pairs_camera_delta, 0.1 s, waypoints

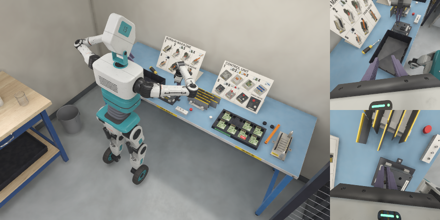R 114 -173 2113, -3 67 74, -37 68 -63, 8. L -271 -423 2060, 54 56 62, 0 74 -67, 48. Base. Camera 1505, 4 -67 -74

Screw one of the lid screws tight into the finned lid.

R: position x=-1 y=+0 z=+0 rotation rx=-0.4 ry=+16.0 rz=+17.9 grip=-8 | L: position x=+0 y=+0 z=+0 rotation rx=+0.0 ry=+0.3 rz=+0.2 | base forward=+0 left=+0 turn_left=+0.0
